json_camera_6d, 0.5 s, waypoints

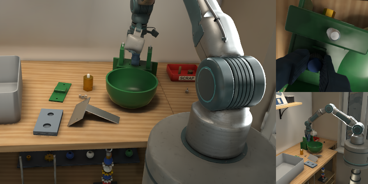R -12 -130 1465, -10 86 50, -5 50 -87, 22. Base. Camera 741, 9 -86 -50
{"arm": {"position": [-0.012, -0.130, 1.465], "rotation": [0.993, 0.115, 0.005, -0.053, 0.497, -0.866], "gripper": 0.022}, "base": [0.000, 0.000, 0.000]}

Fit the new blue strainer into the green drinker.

{"arm": {"position": [-0.013, -0.124, 1.468], "rotation": [0.993, 0.115, 0.005, -0.053, 0.497, -0.866], "gripper": 0.032}, "base": [0.000, 0.000, 0.000]}
